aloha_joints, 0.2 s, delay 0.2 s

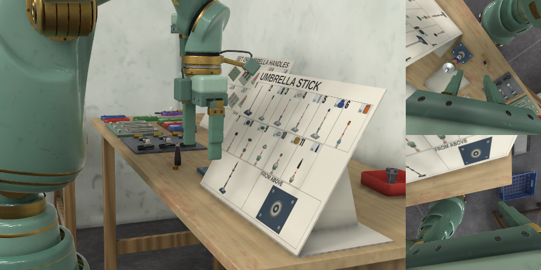R joints 13 130 -32 140 113 -49 46, 291 -407 161, 0 0 -100, 0 -100 0, 110. L joints 126 11 -100 101 -97 97 -88, 424 -14 272, 1 -1 -100, -57 82 -1, 47. Torso joints 253. Base. Camera -29 -1226 353, 36 91 -19, 93 -36 1
[2.191, 0.191, -1.738, 1.768, -1.700, 1.686, -1.529, 0.42, 0.224, 2.274, -0.566, 2.448, 1.968, -0.849, 0.801, 1.00, 0.253, 0.000, 0.000, 0.000]

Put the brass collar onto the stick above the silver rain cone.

[2.047, 0.265, -1.837, 1.982, -1.847, 1.532, -1.321, 0.42, 0.224, 2.275, -0.566, 2.449, 1.967, -0.849, 0.802, 1.00, 0.252, 0.000, 0.000, 0.000]
